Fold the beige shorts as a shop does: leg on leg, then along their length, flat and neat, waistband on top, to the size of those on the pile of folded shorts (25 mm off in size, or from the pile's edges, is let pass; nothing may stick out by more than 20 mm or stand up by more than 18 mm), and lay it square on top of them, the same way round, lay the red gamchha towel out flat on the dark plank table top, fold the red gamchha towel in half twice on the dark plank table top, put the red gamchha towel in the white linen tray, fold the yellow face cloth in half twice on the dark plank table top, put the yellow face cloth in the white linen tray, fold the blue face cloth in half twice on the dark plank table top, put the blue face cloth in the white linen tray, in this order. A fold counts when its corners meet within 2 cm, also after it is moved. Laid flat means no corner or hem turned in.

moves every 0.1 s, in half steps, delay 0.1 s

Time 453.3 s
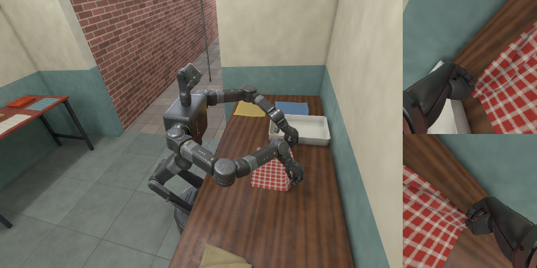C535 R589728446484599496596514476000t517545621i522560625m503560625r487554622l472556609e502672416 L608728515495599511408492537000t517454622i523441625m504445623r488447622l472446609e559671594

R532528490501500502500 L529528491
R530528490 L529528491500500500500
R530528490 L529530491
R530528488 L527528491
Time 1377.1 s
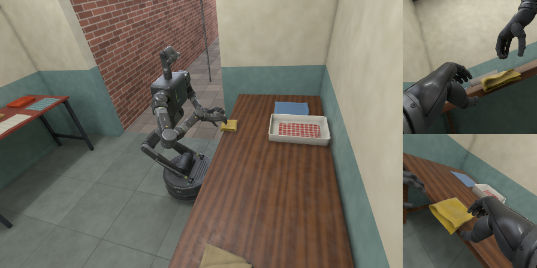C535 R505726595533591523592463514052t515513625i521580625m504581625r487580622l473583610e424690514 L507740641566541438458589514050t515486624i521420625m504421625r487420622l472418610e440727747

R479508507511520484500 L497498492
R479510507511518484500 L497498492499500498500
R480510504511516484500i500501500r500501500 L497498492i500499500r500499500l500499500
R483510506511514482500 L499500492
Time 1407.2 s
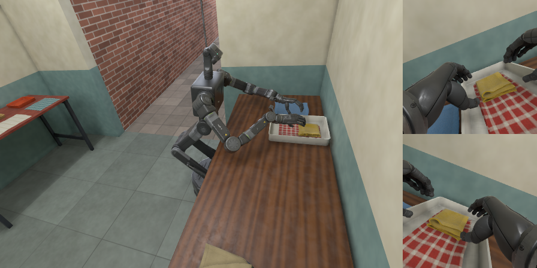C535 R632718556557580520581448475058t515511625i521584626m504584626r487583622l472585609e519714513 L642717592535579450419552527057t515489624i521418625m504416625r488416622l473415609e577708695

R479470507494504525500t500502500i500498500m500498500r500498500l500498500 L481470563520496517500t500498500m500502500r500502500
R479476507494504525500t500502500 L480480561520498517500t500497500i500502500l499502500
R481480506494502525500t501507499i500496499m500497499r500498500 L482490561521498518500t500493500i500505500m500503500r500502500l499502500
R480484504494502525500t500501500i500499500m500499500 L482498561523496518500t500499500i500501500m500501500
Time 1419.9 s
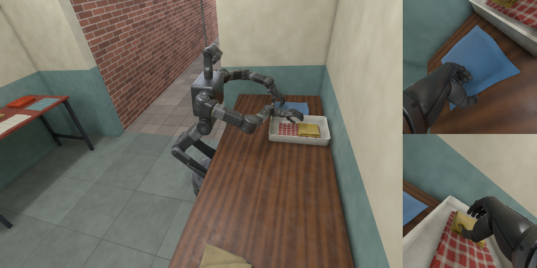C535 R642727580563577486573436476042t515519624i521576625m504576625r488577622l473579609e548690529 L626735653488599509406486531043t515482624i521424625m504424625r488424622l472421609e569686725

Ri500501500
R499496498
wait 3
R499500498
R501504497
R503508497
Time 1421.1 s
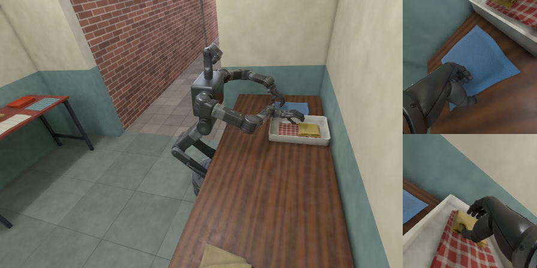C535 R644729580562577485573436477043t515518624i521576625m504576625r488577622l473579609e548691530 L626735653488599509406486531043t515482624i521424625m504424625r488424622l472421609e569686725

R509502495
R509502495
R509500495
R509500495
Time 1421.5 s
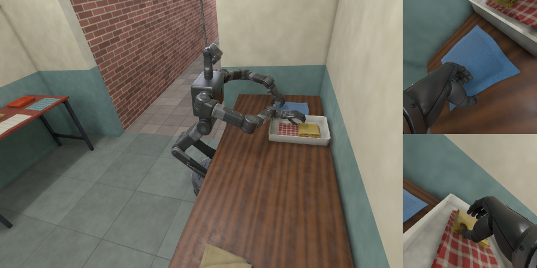C535 R646730579562577485573436477043t515518624i521576625m504576625r488577622l473579609e548692531 L626735653488599509406486531043t515482624i521424625m504424625r488424622l472421609e569686725

R509498495
R509498495
R510498497
R511498494
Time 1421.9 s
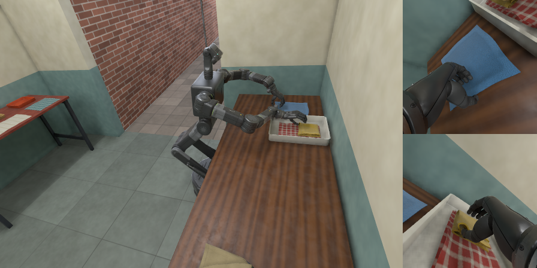C535 R648731578562577485573436477043t515518624i521576625m504576625r488577622l473579609e549692532 L626735653488599509406486531043t515482624i521424625m504424625r488424622l472421609e569686725

R509498495
R509498495e504492505
R509498495
R510496492
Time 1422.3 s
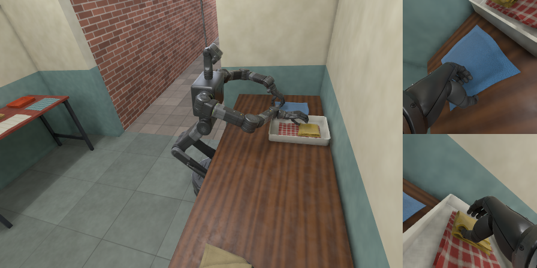C535 R650731577562577485573436477043t515518624i521576625m504576625r488577622l473579609e549691533 L626735653488599509406486531043t515482624i521424625m504424625r488424622l472421609e569686725

R510496492
R508496493
R509498495
R508498493
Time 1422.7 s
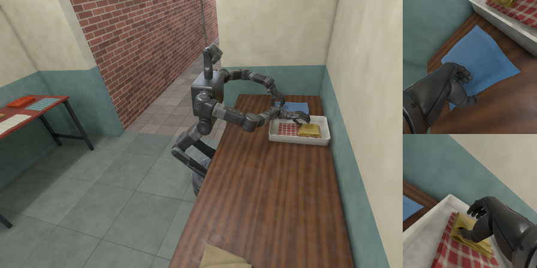C535 R653731576562577485573436477043t515518624i521576625m504576625r488577622l473579609e550691534 L626735653488599509406486531043t515482624i521424625m504424625r488424622l472421609e569686725

R505498496
R501498497
hold
hold
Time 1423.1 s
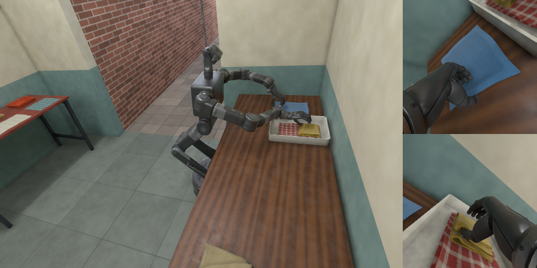C535 R654731576562577485573436477043t515518624i521576625m504576625r488577622l473579609e550691535 L626735653488599509406486531043t515482624i521424625m504424625r488424622l472421609e569686725

hold
Rt500502500i500499500m500499500r500495500l500496500
R496498499t500506500i500497500m500498500r500494500l500494500
Rt500503500m500496500r500497500l500497500
R496500499t500503500m500499500r500497500l500496500
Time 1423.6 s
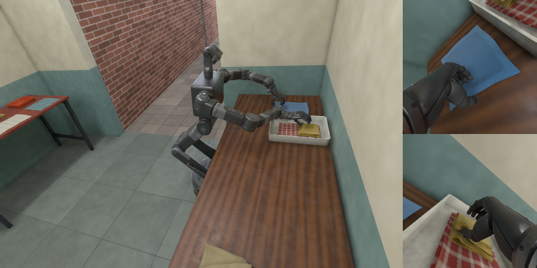C535 R654731576562577485573436477038t515522624i521574625m504575625r488572622l473574609e550691535 L626735653488599509406486531043t515482624i521424625m504424625r488424622l472421609e569686725

R494500500t500500501i500498500m500498500r500499500l500498500
R494500500501500497500t500503500i500495500m500495500r500496500l500496500
R494498500t500504500l500498500
R494500500t500505500i500495500m500495500r500496500l500496500
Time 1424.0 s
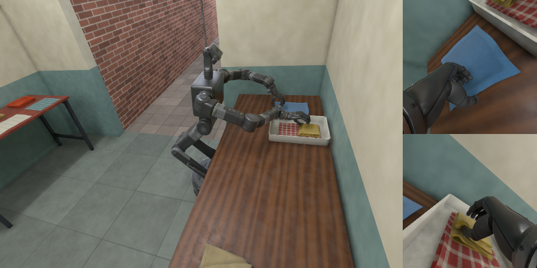C535 R653731576563576485573435476031t515524624i521570625m504570625r488569622l472571609e550691534 L626735653488599509406486531043t515482624i521424625m504424625r488424622l472421609e569686725

R494500500t500501500i500499500m500499500r500496500l500495500
R494500500t500506499i500497500m500498500r500495500l500495500
R494500500t500504500i500496500m500495500r500497500l500498500
R494500500t500503500i500498500m500499500r500497500l500498500
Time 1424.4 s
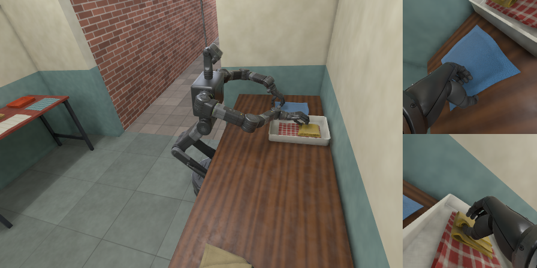C535 R653732576563576485572435476023t515529624i521566625m504567625r488564622l472565609e550692534 L626735653488599509406486531043t515482624i521424625m504424625r488424622l472421609e569686725

R494500500t499500500i500498500m500498500r500498500l500498500
R494500500t500504500i500495500m500495500r500496500l500495500
R494500500t500504500m500495500
R494500500t500504500i500495500m500495500r500495500l500495500
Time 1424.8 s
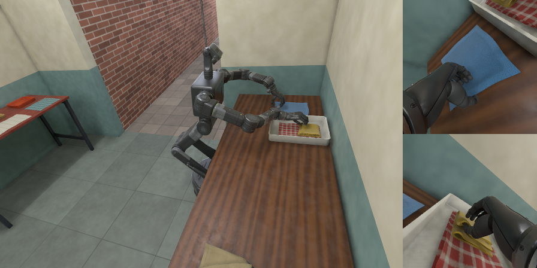C535 R652732576563576485572435476015t515532624i521561626m504562625r488560622l472562609e549692534 L626735653488599509406486531043t515482624i521424625m504424625r488424622l472421609e569686725

R494500500t500504500i500495500m500495500
R492500501t500504500i500495500m500495500r500495500l500496500
Rt500504500i500494500m500495500r500494500l500494500
R494498500t500504500i500494500m500495500r500494499l500494500
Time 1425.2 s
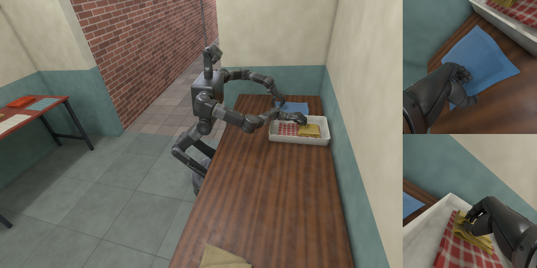C535 R651733577563576485572435476004t515537624i521555626m504556626r488554622l472557609e549693534 L626735653488599509406486531043t515482624i521424625m504424625r488424622l472421609e569686725

Rt500505500i500494499m500495500r500494499l501494500
Rt500506500i500493498m500494500
Rt500508499m500494499
Rt500508498m500498499
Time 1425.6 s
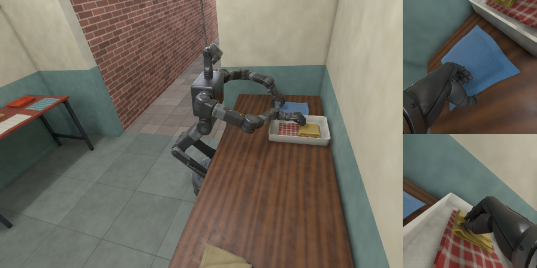C535 R651733577563576485572435476000t515537626i522552626m504551627r488548621l473550610e549693533 L626735653488599509406486531043t515482624i521424625m504424625r488424622l472421609e569686725

Rt501513496i499491497m500497498
Rt501516494i498490496m500496497
Rt501515495
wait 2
R496498499
R494498500
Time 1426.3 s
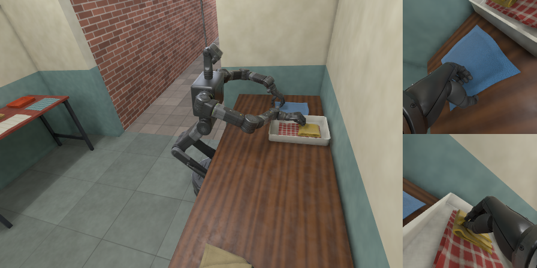C535 R651733577563576485572435476000t515539625i521552626m503550626r488547621l473549610e549693533 L626735653488599509406486531043t515482624i521424625m504424625r488424622l472421609e569686725

R490498501
R488496502501500502500
R486496502e501494496
R486496502e501494496
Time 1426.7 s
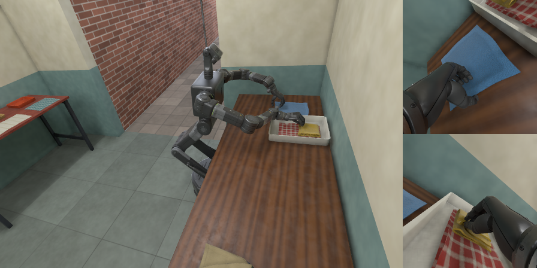C535 R649733577563577485573436476000t515539625i521552626m503550626r488547621l473549610e548693533 L626735653488599509406486531043t515482624i521424625m504424625r488424622l472421609e569686725

R487498504
R487498504
R489498504
R490496501
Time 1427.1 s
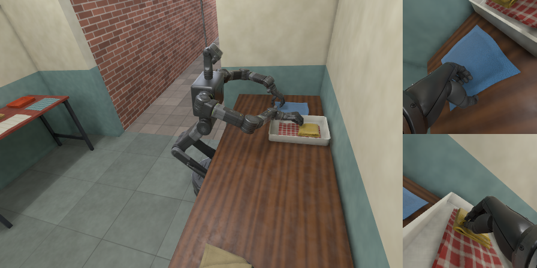C535 R647733578562577485573436476000t515539625i521552626m503550626r488547621l473549610e548692532 L626735653488599509406486531043t515482624i521424625m504424625r488424622l472421609e569686725

hold
hold
hold
R497498497
R494500496
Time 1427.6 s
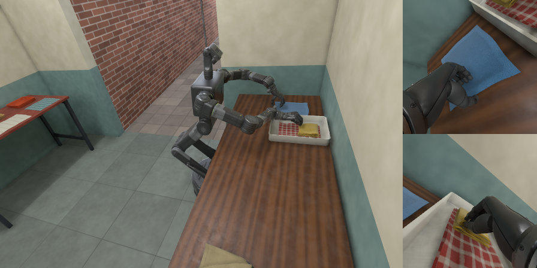C535 R646733578562577485573436476000t515539625i521552626m503550626r488547621l473549610e548693531 L626735653488599509406486531043t515482624i521424625m504424625r488424622l472421609e569686725

R494500496
R494500496
R494498496
R494498494
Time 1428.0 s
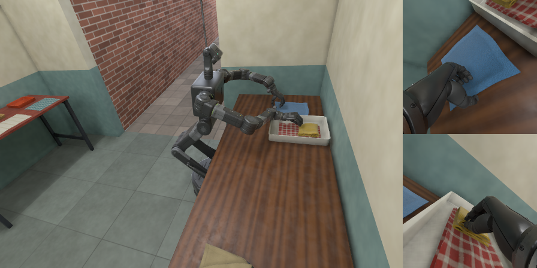C535 R645733578562577486573436476000t515539625i521552626m503550626r488547621l473549610e548693531 L626735653488599509406486531043t515482624i521424625m504424625r488424622l472421609e569686725

hold
hold
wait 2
R496498501
R494498502497500499500
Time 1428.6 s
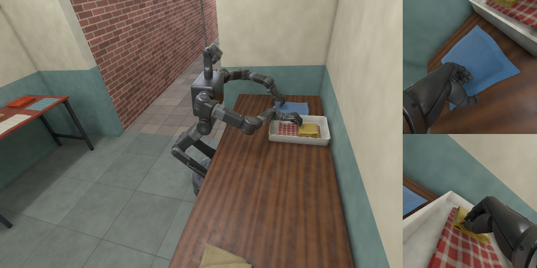C535 R645733577562577485573436476000t515539625i521552626m503550626r488547621l473549610e547693530 L626735653488599509406486531043t515482624i521424625m504424625r488424622l472421609e569686725

R492498502
R492498502
R494498500
hold
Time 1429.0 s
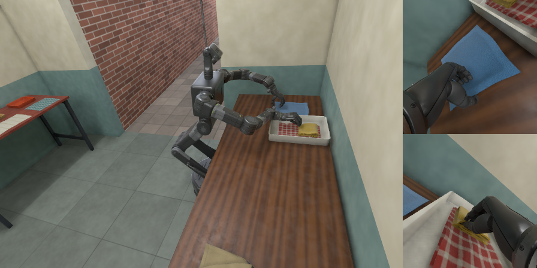C535 R644733578563576485573435477000t515539625i521552626m503550626r488547621l473549610e547693530 L626735653488599509406486531043t515482624i521424625m504424625r488424622l472421609e569686725

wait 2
R499496498m501496498
R501494497502500499500t501511496i500492497m501498498r500501500l500501500
R503492497t501502498i500501499m501504499r500508501l499507500
R503492497t500502499m500503499r500506500l500506500
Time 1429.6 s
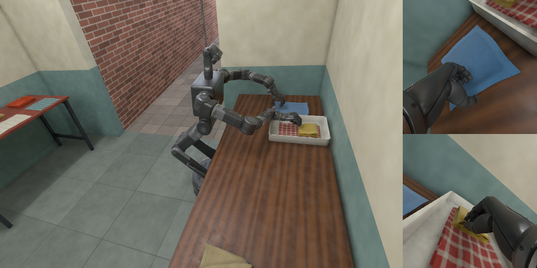C535 R644733578563576485573435477000t515539625i521552626m504551626r488548621l473550609e547693530 L626735653488599509406486531043t515482624i521424625m504424625r488424622l472421609e569686725

R503492497t500496499i500508500m500508500r500508500l500508500
R501492497t501498500i500504500m500505501r500504500
R499492498t501492499i500508499m500508500r500508500l500508500
R497492499t500497500i500502499m500502500r500504500l500504500
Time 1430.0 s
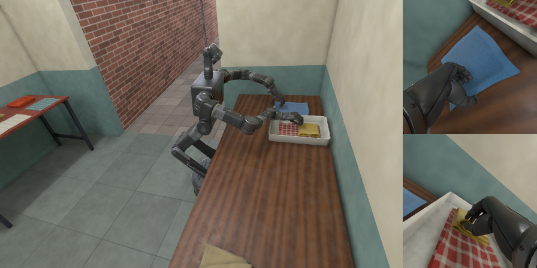C535 R645732577563576485573436476007t515536624i521558626m504558625r488556621l473558609e547693530 L626735653488599509406486531043t515482624i521424625m504424625r488424622l472421609e569686725

R497492499t500493500i500506500m500506500r500508500l500507500
R497490499t500497500i500503500m500503500r500504500l500504500
R491488499t500492500i500508500m500508500r500508500l500508500
R485484501t500497500i500502500m500502500r500502500l500503500e499488490
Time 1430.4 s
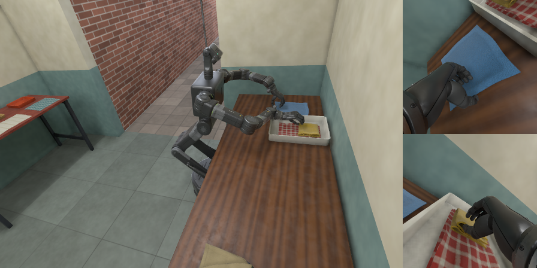C535 R645731577563576485573436476019t515530624i521564625m504564625r488564621l472566610e547692530 L626735653488599509406486531043t515482624i521424625m504424625r488424622l472421609e569686725

R481484500t500493500i500506500m500506500r500506500l500507500
R482486502t500493500i500506500m500506500r500507500l500507500
R487492500m500506500r500506500
hold
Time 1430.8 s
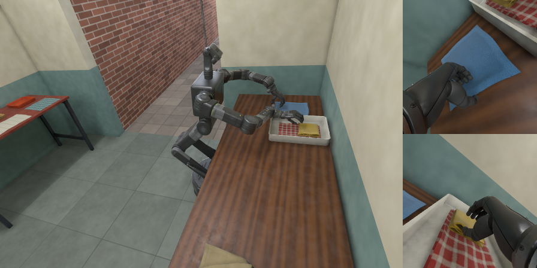C535 R642728577563576485573435477033t515523624i521571625m504571625r488571621l472574610e547691528 L626735653488599509406486531043t515482624i521424625m504424625r488424622l472421609e569686725

R497496499
hold
hold
R494488494502500506500i500501500m500501500
R486480490504500511500t500499500i500502500m500502500r500502500l500501500
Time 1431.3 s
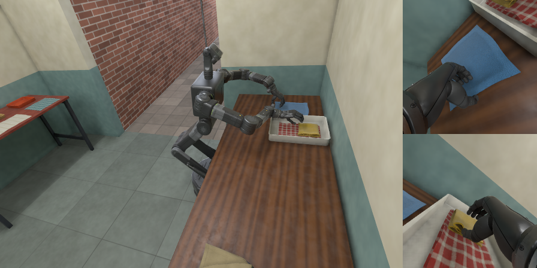C535 R642728577563577485573436476039t515520624i521573625m504574625r487574621l472577610e547691528 L626735653488599509406486531043t515482624i521424625m504424625r488424622l472421609e569686725

R479466486504500518500
R473462482506500523500t500498500l500502500
R472458478506500525500
R470464478505500528500e498456475
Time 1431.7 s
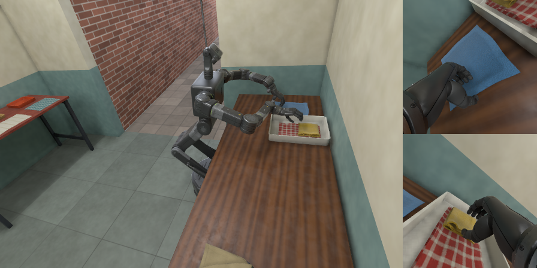C535 R638722575552584488581447474042t515518624i521575625m504576625r487576621l472578610e546686523 L626735652488599509406486531043t515482624i521424625m504424625r488424622l472421609e569686725

R468468481505502528500e497456478
R470468480505502528500
R470472480504500526500
R469474476505500528500
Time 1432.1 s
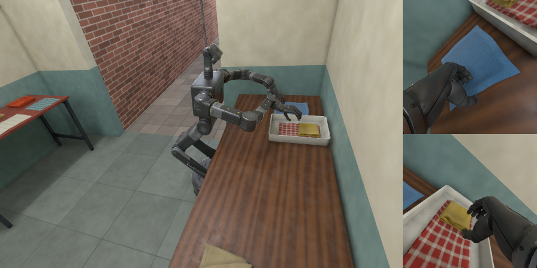C535 R631717571535593490589463472043t515518624i521575625m504576625r487576621l472579610e545678518 L626735653488599509406486531043t515482624i521424625m504424625r488424622l472421609e569686725

R468476479507502527500
R470478478507502527500
R470478480504500526500
R470480478504500526500
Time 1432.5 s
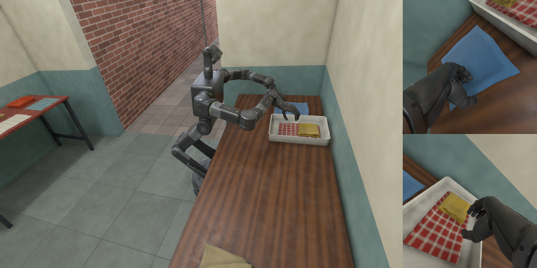C535 R625713567518598494594481471043t515518624i521575625m504576625r487576621l472579610e544673515 L626735652488599509406486531043t515482624i521424625m504424625r488424622l472421609e569686725

R468480479505500528500
R468480479505502528500
R467482481505502528500
R468482481504502526500e496478493
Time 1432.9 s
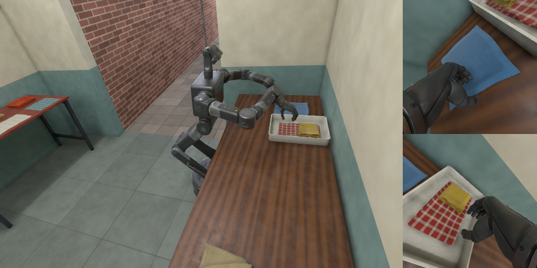C535 R618709563499600497595500470043t515518624i521575625m504576625r487576621l472579610e542669513 L626735652488599509406486531043t515482624i521424625m504424625r488424622l472421609e569686725

R474486483505500522500
R479490486503500516500
R487494492
hold
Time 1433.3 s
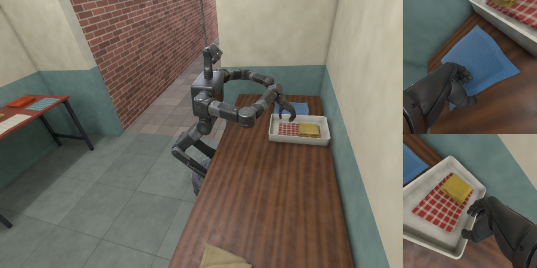C535 R613707561486599500594514470043t515518624i521575625m504576625r487576621l472579610e542666511 L626735653488599509406486531043t515482624i521424625m504424625r488424622l472421609e569686725

hold
hold
R513502500
R529506499
R548512499
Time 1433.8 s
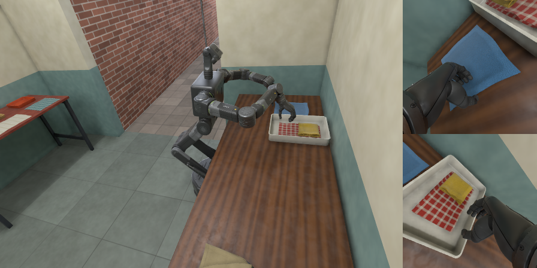C535 R614707561485599500594514470043t515518624i521575625m504576625r487576621l472579610e542666512 L626735653488599509406486531043t515482624i521424625m504424625r488424622l472421609e569686725

R559516500
R563524498500500500500
R558528498
R550532498
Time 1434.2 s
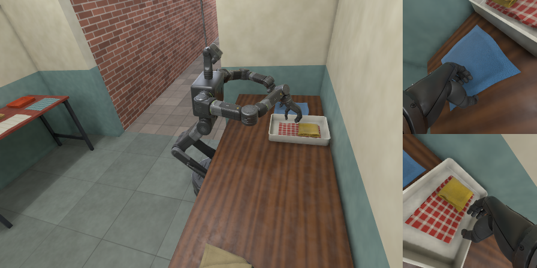C535 R625711561485599500594515470043t515518624i521575625m504576625r487576621l472579610e547667519 L626735653488599509406486531043t515482624i521424625m504424625r488424622l472421609e569686725

R542534499
R533538498
R527540498
R520548498e509516520
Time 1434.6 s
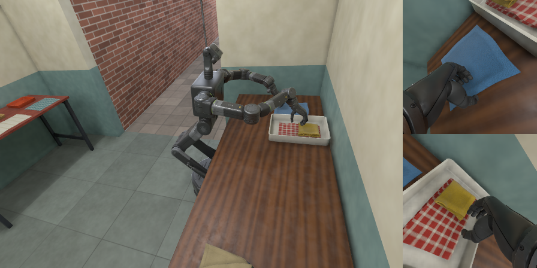C535 R634718561484599500594515470043t515518624i521575625m504576625r487576621l472579610e551671526 L626735653488599509406486531043t515482624i521424625m504424625r488424622l472421609e569686725

R516552497
R510546497
R504534499
R499518498
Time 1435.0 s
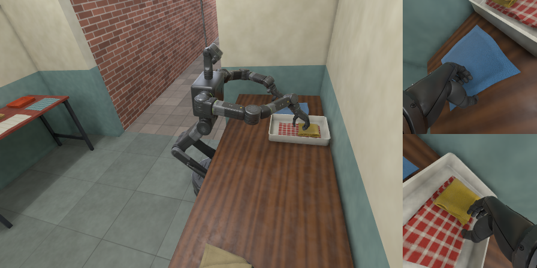C535 R638728560485599500594515470043t515518624i521575625m504576625r487576621l472579610e552674529 L626735653488599509406486531043t515482624i521424625m504424625r488424622l472421609e569686725

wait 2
R497498499
hold
R497500499
R497500499
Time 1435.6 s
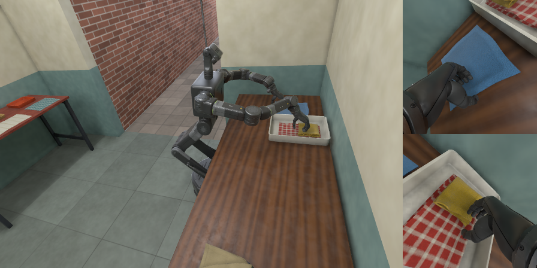C535 R638730560485599500594514470043t515518624i521575625m504576625r487576621l472579610e552676530 L626735653488599509406486531043t515482624i521424625m504424625r488424622l472421609e569686725

R497502499
R496504499
R496506499
R496506499
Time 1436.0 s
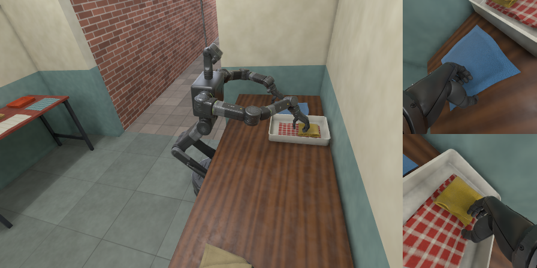C535 R638731560485599500594514470043t515518624i521575625m504576625r487576621l472579610e552676530 L626735653488599509406486531043t515482624i521424625m504424625r488424622l472421609e569686725

R496506499
R494504500
R494504500497500499500
R492504501
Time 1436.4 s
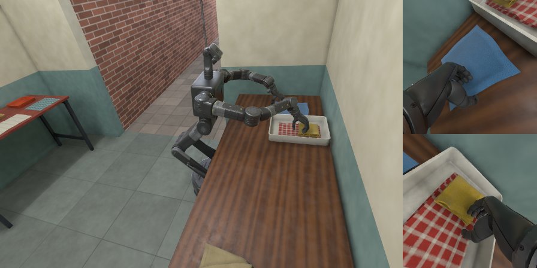C535 R638733560485599500594514470043t515518624i521575625m504576625r487576621l472579610e552677529 L626735653488599509406486531043t515482624i521424625m504424625r488424622l472421609e569686725

R492504501
R492504501
R492504501
R492504501
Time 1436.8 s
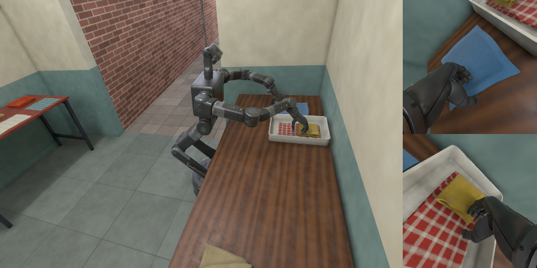C535 R637734561486599499594513469043t515518624i521575625m504576625r487576621l472579610e551678529 L626735653488599509406486531043t515482624i521424625m504424625r488424622l472421609e569686725

R494504500
R496506499
R496508499
R496508499i500500501
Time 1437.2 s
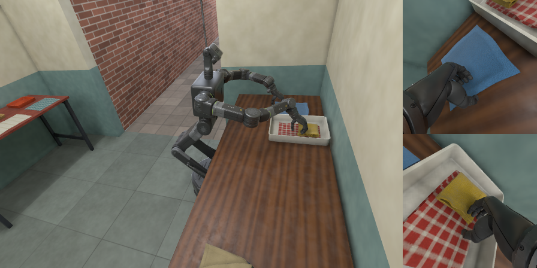C535 R636735561486599499594513470043t515518624i521576625m504576625r487576621l472579610e551679528 L626735653488599509406486531043t515482624i521424625m504424625r488424622l472421609e569686725

R496508499
R496508499
R496510499
R497498499
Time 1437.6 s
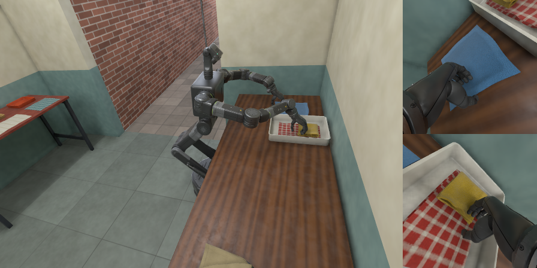C535 R636736561486599499594513470043t515518624i521576626m504576625r487576621l472579610e551679528 L626735653488599509406486531043t515482624i521424625m504424625r488424622l472421609e569686725

hold
hold
hold
hold
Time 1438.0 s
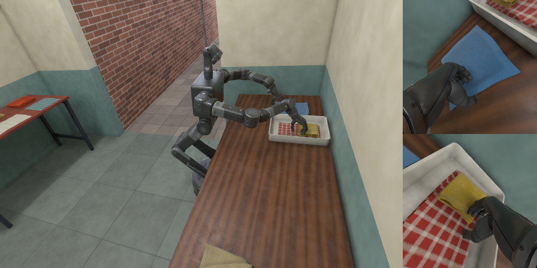C535 R636736561486599499594513469043t515518624i521575626m504576625r487576621l472579610e551679528 L626735652488599509406486531043t515482624i521424625m504424625r488424622l472421609e569686725

Ri500501499
R496498499
R496492499501500502500
R494484500
R494474500503500501500
R493466498503500501500
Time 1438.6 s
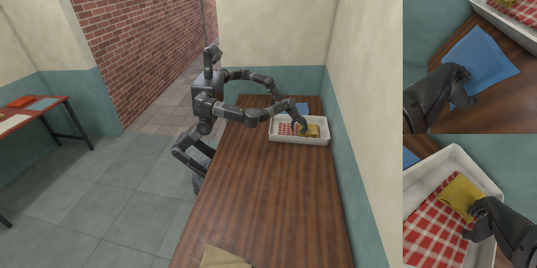C535 R636734561485599499594514470044t515518624i521576625m504576625r487576621l472579610e551679528 L626735653488599509406486531043t515482624i521424625m504424625r488424622l472421609e569686725

R494462496
R493462492
R491466490
R487468487
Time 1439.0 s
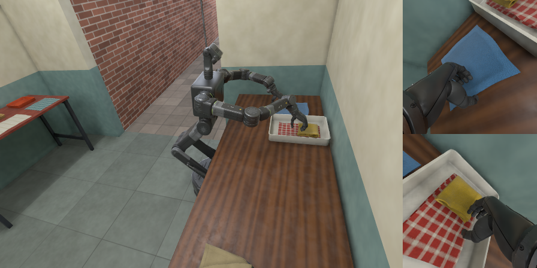C535 R635728560485599500594515470044t515518624i521576625m504576625r487576621l472579610e551676527 L626735653488599509406486531043t515482624i521424625m504424625r488424622l472421609e569686725

R483468487
R480470483
R475472483
R475476481
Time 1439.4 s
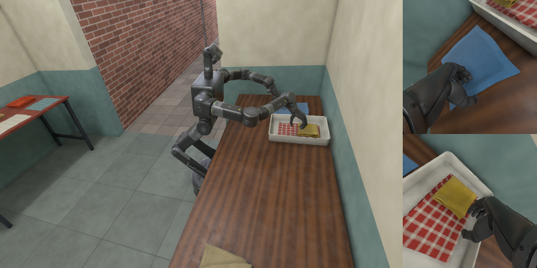C535 R632722558485599500594514470044t515518624i521576625m504576625r487576621l472579610e549673523 L626735653488599509406486531043t515482624i521424625m504424625r488424622l472421609e569686725

R477480482
R480486485
hold
hold
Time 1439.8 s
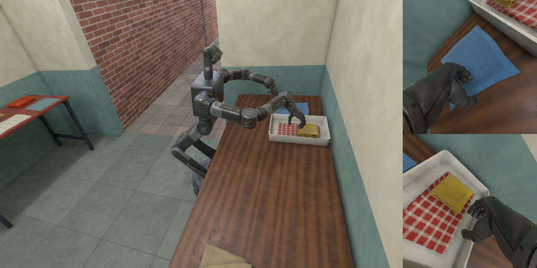C535 R628719555485599500594515470044t515518624i521576625m504576625r487576621l472579610e546672518 L626735652488599509406486531043t515482624i521424625m504424625r488424622l472421609e569686725

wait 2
L497500499
L497502499
L497506499
L497506499
